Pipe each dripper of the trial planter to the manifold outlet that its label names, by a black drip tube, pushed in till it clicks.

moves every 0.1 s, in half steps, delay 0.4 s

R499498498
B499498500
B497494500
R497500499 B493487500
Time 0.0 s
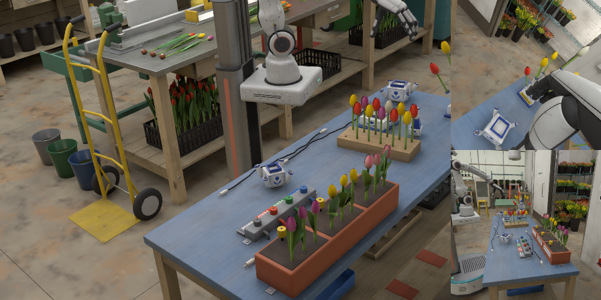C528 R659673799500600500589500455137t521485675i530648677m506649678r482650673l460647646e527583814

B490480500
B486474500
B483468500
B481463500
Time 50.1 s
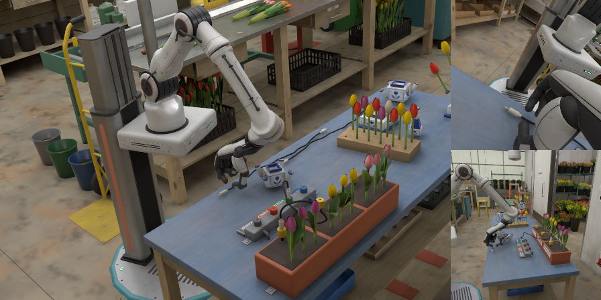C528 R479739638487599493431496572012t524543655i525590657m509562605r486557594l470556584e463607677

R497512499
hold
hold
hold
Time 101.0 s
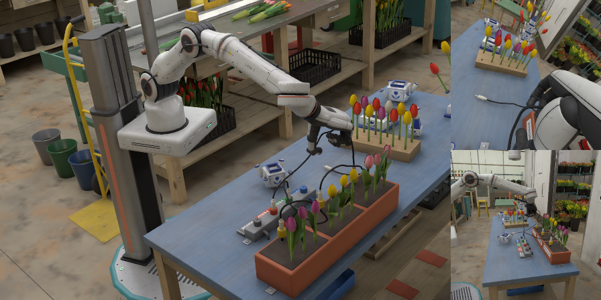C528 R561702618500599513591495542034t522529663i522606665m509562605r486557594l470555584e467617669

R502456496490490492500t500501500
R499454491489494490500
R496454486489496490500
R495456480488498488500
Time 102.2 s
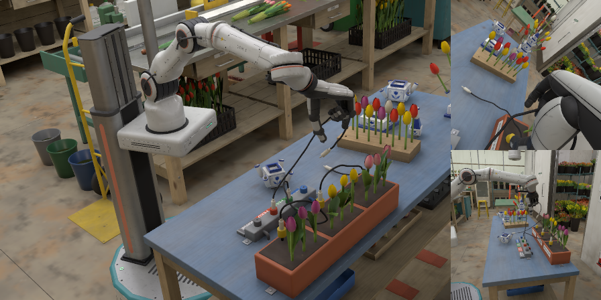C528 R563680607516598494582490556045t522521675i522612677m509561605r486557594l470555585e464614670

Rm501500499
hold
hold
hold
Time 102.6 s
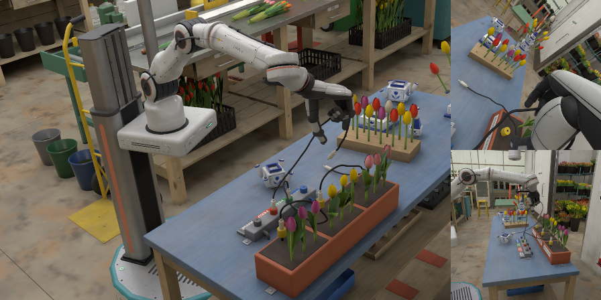C528 R562679604519598491582490557045t522521675i522612677m509562606r486557594l470555585e463614669

Rm499500500
hold
Rm499499500
hold
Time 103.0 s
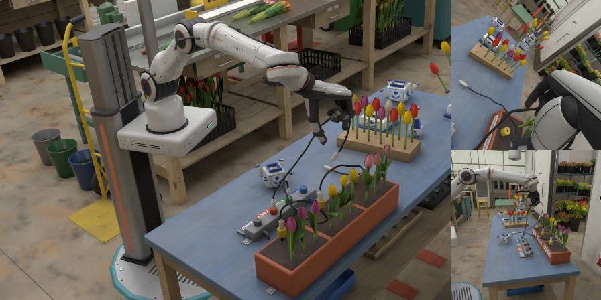C528 R562679604519598490582490557045t522521675i522612677m510562605r486557594l470555585e463614669

hold
hold
hold
Rm501500500
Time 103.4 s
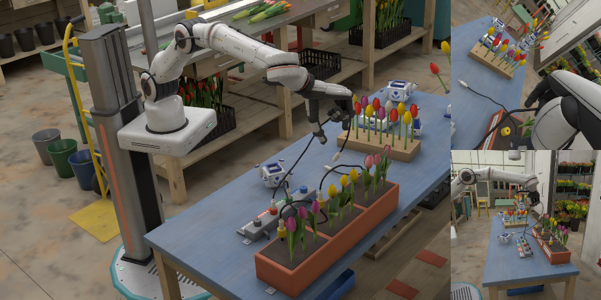C528 R562679604519598490582490557045t522521675i522612677m508562606r486557594l470555585e463614669

hold
R499500505m500501500
R499504514496492500500m500501500
R500510528489484502500
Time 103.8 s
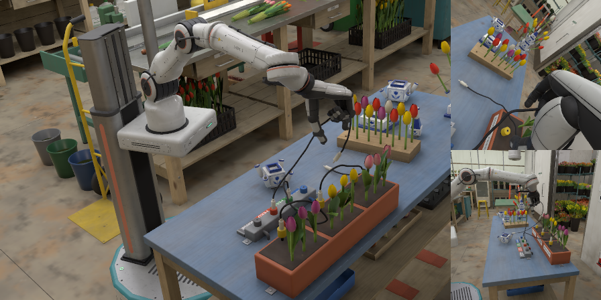C528 R562679604519598490582490557045t522521675i522612677m508561606r486557594l470555585e463614669

R502520538485478502500
R504524542485474502500
R505528544485472502500
R506530545483468503500
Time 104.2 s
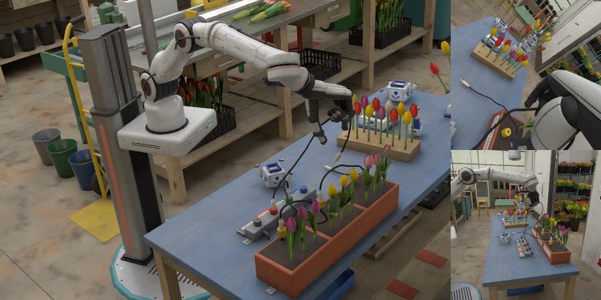C528 R562680605519598489579491560045t522521675i522612677m509562606r486557594l470555585e463613669

R508528546483468503500
R512526544486468504500
R516522544486468504500
R521520543485468502500
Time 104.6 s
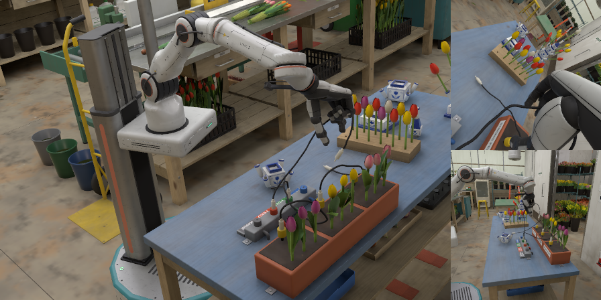C528 R563686614521596481566501575045t522521675i522612677m509562606r486557594l470555585e464610674

R520522542486468504500
R518528538488468507500
R518534536491466508500m500499500
R517540537492466510500
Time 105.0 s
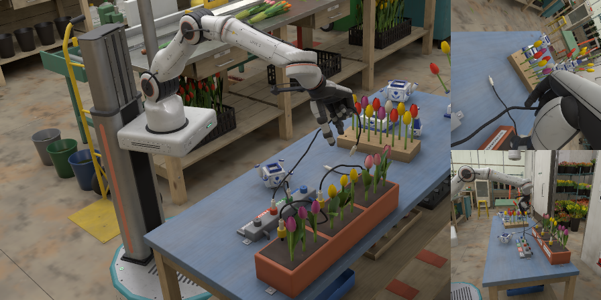C528 R567692623524594475545512588045t522521675i522612677m509562606r486557594l470555585e467610678

R513544534493466511500m499500500l500501500
R512546532491466512500
R513548530490468511500
R514548529492468510500
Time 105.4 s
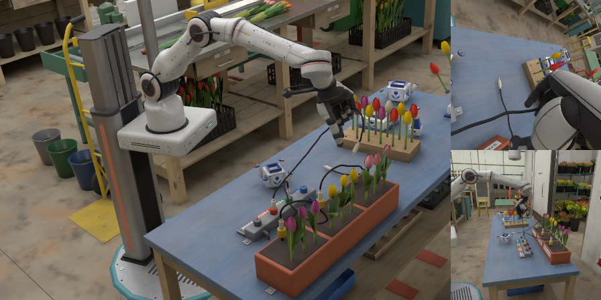C528 R572699631526593473520522595045t522521675i522612677m509561606r486557594l470555585e473613680

R515546530492466510500
R517548529492466510500
R512554521492472510500m501501500l500499500
R502560508493478509500
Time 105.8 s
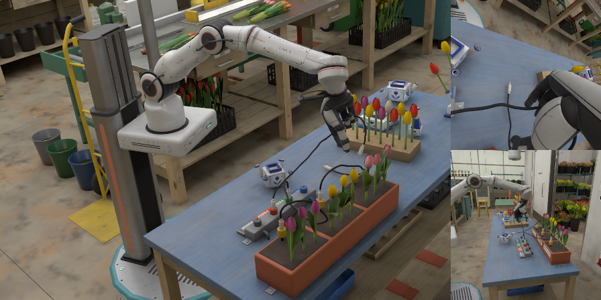C528 R575710637525593473494529596045t522521675i522612677m508562606r486557594l470556585e481620681

R489564490497484506500
R480558474499490503500
R478544466
R480528470500502500500m500499500
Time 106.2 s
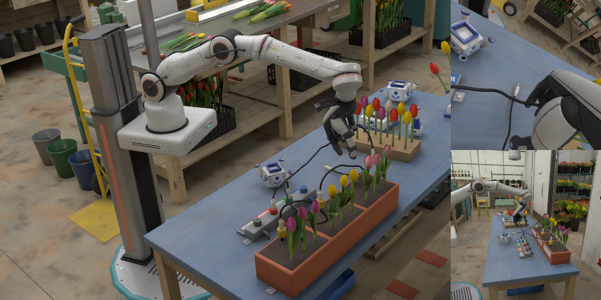C528 R578721642525593474469533589045t522521675i522612677m509562606r486557594l470555585e489630683

R488512484
R495502496
hold
hold
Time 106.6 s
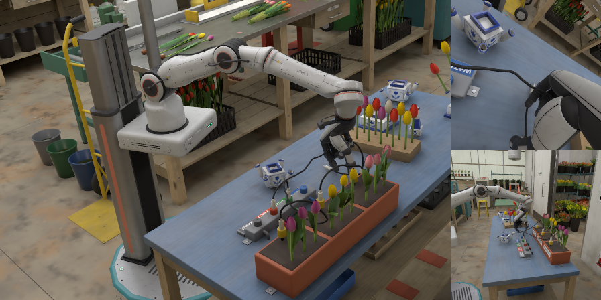C528 R575733637524594475463532587045t522521675i522612677m509562606r486557594l470555585e491637680

hold
hold
R497498499
hold
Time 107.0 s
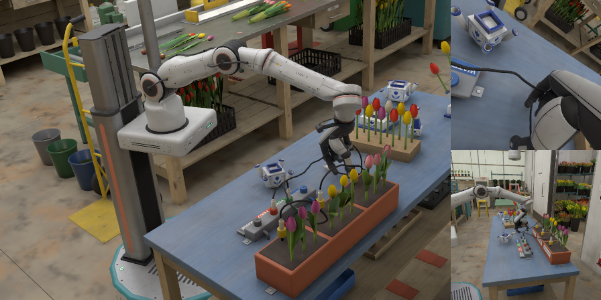C528 R574734636524594475464532587045t522521675i522612677m509561606r486557594l470555585e491638679

hold
hold
hold
hold
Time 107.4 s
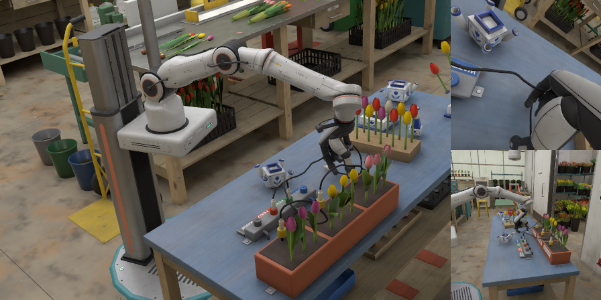C528 R574734635523594475464533587045t522521675i522612677m509561606r486557594l470555585e491638679

R498486508
R497472518
R497468530502498499500
R500474539
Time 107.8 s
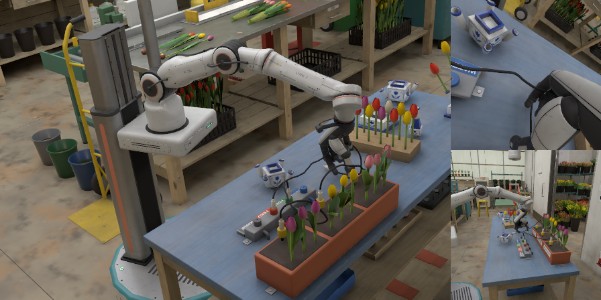C528 R574734635523594475464533587045t522521675i522612677m509561606r486557594l470555585e491638679

R505484544503500501500
R509490548
R514496547502500503500
R516502546
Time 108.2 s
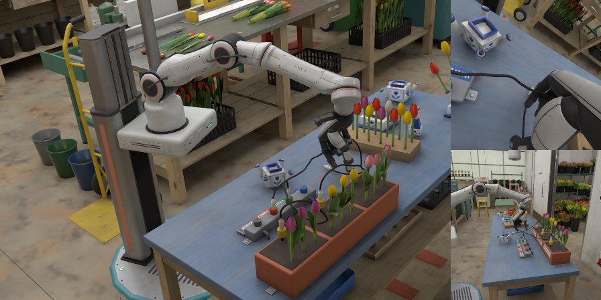C528 R574729640524594475463532587045t522521675i522612677m509561606r486557594l470555585e490634681

R517512541503500501500
R518520538503500501500
R515524530
R513524527501500502500l500501500
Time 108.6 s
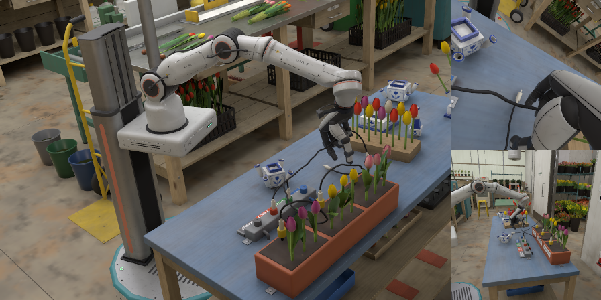C528 R577728650523594476463531587045t522521675i522612677m509561606r486557594l470555585e491630685

R505514513
hold
R497498499
hold
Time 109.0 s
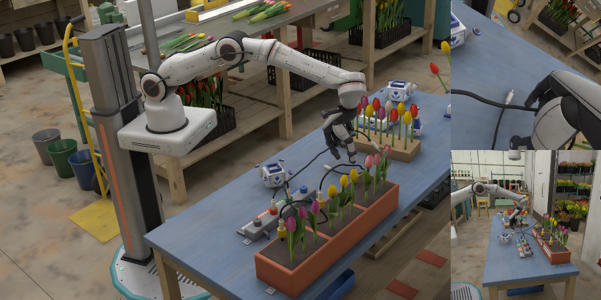C528 R581733658522595478462529588045t522521675i522612677m509561606r486557594l470555585e494633688

Rl501500500
hold
hold
Rl500499500
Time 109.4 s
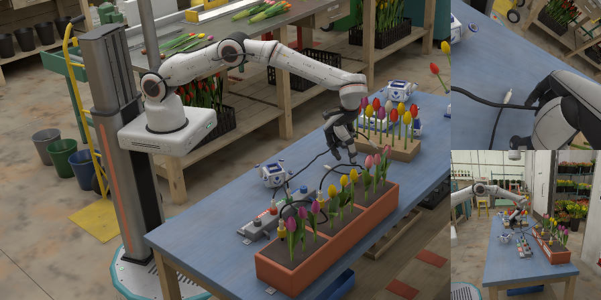C528 R581734659522595478463529588045t522521675i522612677m509561606r486557594l470556585e495635689

hold
hold
R493498492497502506500
R489496485494504513500
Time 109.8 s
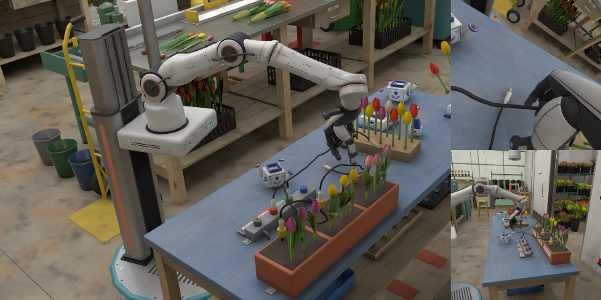C528 R581734659522595478463529588045t522521675i522612677m509561606r486557594l470556585e495635689

R487496482492506514500
R485496483492506514500
R485498483492506514500
R487498482492506514500
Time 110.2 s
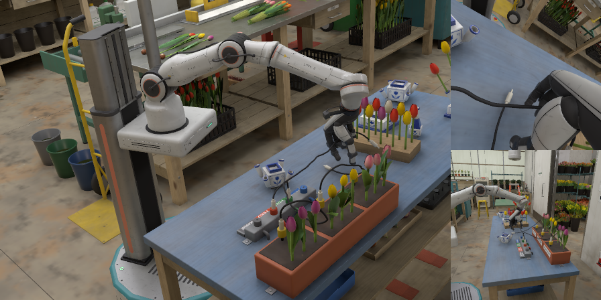C528 R580734657518595476462529588045t522521675i522612677m509561606r486557594l470555585e495636689

R491498489493502509500
R495498496498500504500
hold
hold
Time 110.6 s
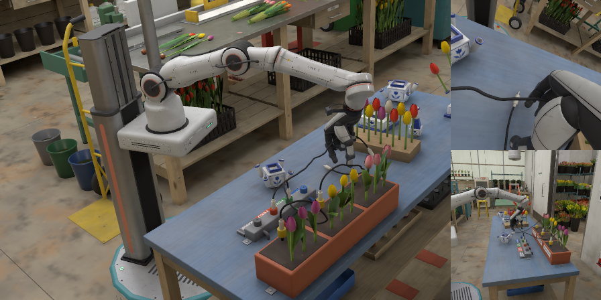C528 R577734653507595470463530588045t522521675i522612677m509561606r486557594l470555585e497643688

hold
Rm499494502r500496504l502498504
Rm499501508r499502511l501502509
Rm499504511r498502511l499501509
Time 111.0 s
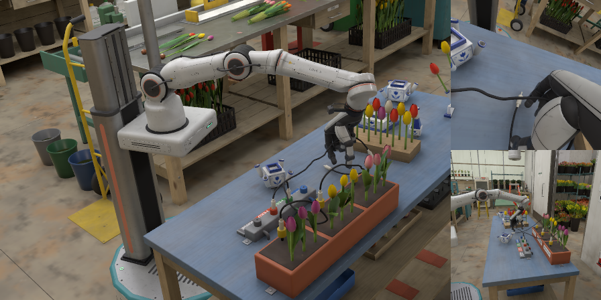C528 R576734652504595469463530588045t522521675i522612677m509561606r486557594l470555585e499646688

Rm499505512r498503511l498502510
Rm499506511r498504511l498503509
Rm499506511r499505511l498504510
Rm500507511r500506511l498504509
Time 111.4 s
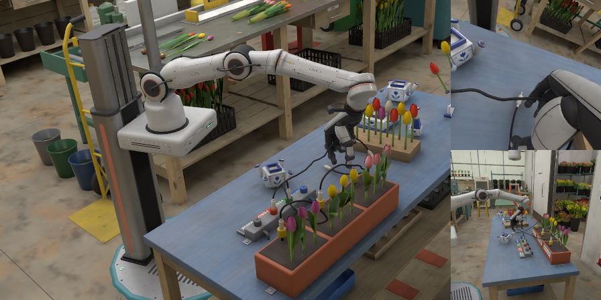C528 R576734652504595469463530588044t522521675i522612677m508560611r486556602l471555592e499646688

Ri499499499m500508511r500507511l499505509
Rm500509511r500508511l500506509
Rm500510510r500509510l500507509
Ri499500500m500511510r500509510l500506507
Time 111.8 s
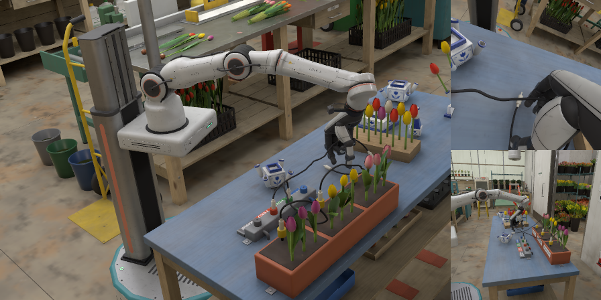C528 R576734652504595469463530588048t522521675i522613677m507567627r483562617l468559605e499646688

Rm500512510r500510509l500504506
Rm500512509r500511509l500502505
Rm499513508r500512508l500501505
Rm500512507r500512508l501502505
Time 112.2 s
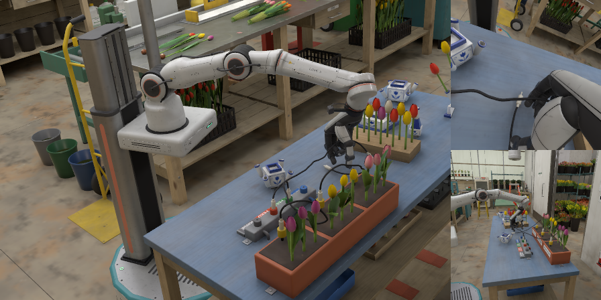C528 R576734652504595469463530588054t522521675i523612676m507578641r483572631l467567617e499646688

Rm500509506r500509507l501502505
Rm500506506r500506506l501502505
Rm500505505r500504505l500502505
Rm500504505r500504505l500502504
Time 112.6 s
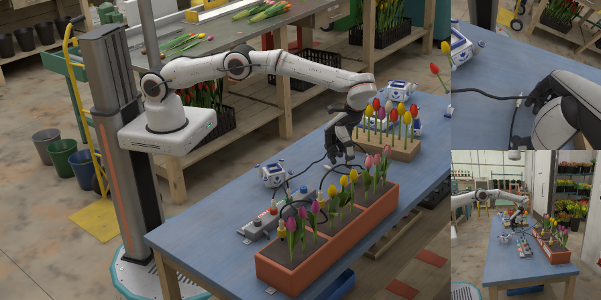C528 R576734652504595469463530588062t522521675i522613676m506594653r483587644l467570624e499646688

Rm500504505r499504505l500503504
Rm500504505r499504505l500503504
Rm501505505r500504504l500503504
Rm501505504r500504504l500503504
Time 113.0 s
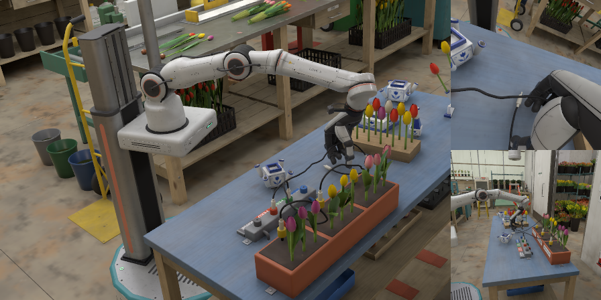C528 R576734652504595469463530588065t522521675i522613676m506602660r483596652l468573631e499646688

Rm501505504r500504504l500503504
Rm500505504r500504504l500503504
Rm500504504r500505504l500503504
Rm500505504r500505504l500503504
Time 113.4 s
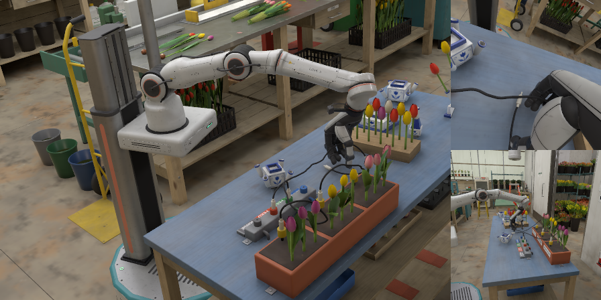C528 R576734652504595469463530588068t522521675i522612676m506608667r483601659l468577637e499646688

Rm500505504r500505504l500504503
Rm501505503r500505503l500504503
Rm501505503r500505503l500504503
Rr500506503l500504503
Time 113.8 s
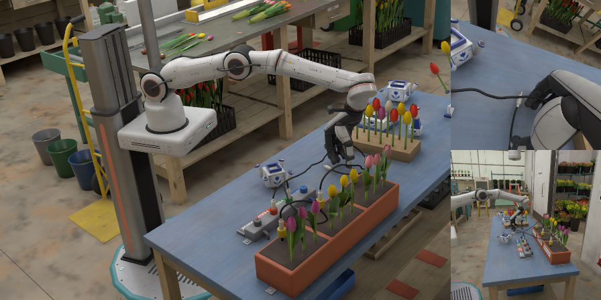C528 R576734652504595469463530588071t522521675i522612676m505614673r483608664l468581643e499646688

Rr500506503l500504503
Rr500506503l500504503
Rr500505502l499505503
Rl499505502
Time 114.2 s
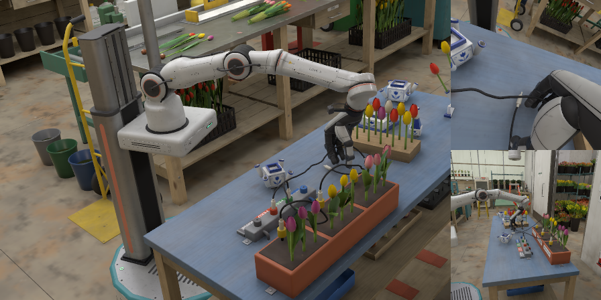C528 R576734652504595469463530588075t522521675i522612676m506621677r483615669l468587647e499646688

Rl499505502
Rl500505502
Rl500504502
Rl500504502
